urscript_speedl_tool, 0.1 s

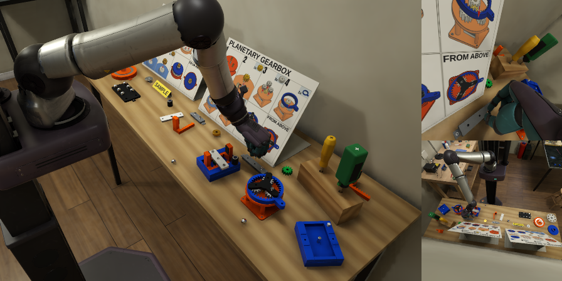R 147 707 780, 0 100 0, 91 0 -42, 0, tips 15 37 124, 16 57 125, 7 44 68, -10 41 60, -22 40 54. Base. Camera 762, 0 64 77, 100 0 0

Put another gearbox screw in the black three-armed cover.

speedl(in_tool([-0.131, 0.085, -0.143, 0.00, 0.00, 0.00]), a=5)
rq_move(255)
set_thumb([0.000, 0.000, 0.000])
set_index([0.000, 0.000, 0.000])
set_middle([0.000, 0.000, 0.000])
set_ring([0.000, 0.000, 0.000])
set_little([0.000, 0.000, 0.000])
set_base([0.000, 0.000, 0.00])
